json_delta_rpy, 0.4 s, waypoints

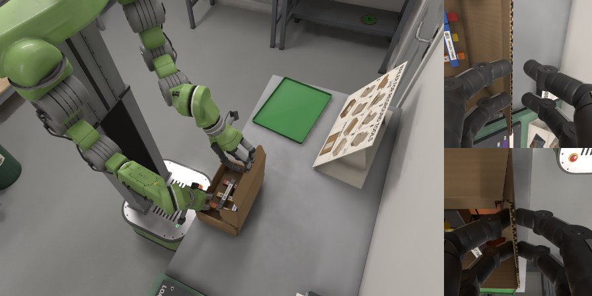R 403 -131 855, 4 47 -88, -100 1 -4, 0, tips 18 -10 145, 18 3 145, -18 4 145, -18 -9 146. L 547 -74 1105, 52 -1 -85, 85 -1 52, 10, tips 19 12 147, 18 -14 147, -18 -14 147, -18 12 147. Base. Camera 755 -497 1900, -31 47 -83, 90 44 -9

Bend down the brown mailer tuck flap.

{"right": {"position": {"x": -0.2, "y": 0.0, "z": 0.4}, "rotation": {"roll": 0.0, "pitch": 0.1, "yaw": 0.1}, "thumb": {"thumb_x": 0.0, "thumb_y": 20.7, "thumb_z": -11.0}, "index": {"index_x": 0.0, "index_y": -27.8, "index_z": -19.5}, "middle": {"middle_x": 0.0, "middle_y": -29.5, "middle_z": -20.5}, "ring": {"ring_x": 0.0, "ring_y": 35.0, "ring_z": -22.2}}, "left": {"position": {"x": -1.0, "y": 0.0, "z": 6.3}, "rotation": {"roll": 0.0, "pitch": 0.2, "yaw": 0.1}, "grip": 0.00, "thumb": {"thumb_x": 0.0, "thumb_y": -8.5, "thumb_z": 0.1}, "index": {"index_x": 0.0, "index_y": 9.0, "index_z": 0.1}, "middle": {"middle_x": 0.0, "middle_y": 7.5, "middle_z": 0.2}, "ring": {"ring_x": 0.0, "ring_y": -8.0, "ring_z": 0.2}}}
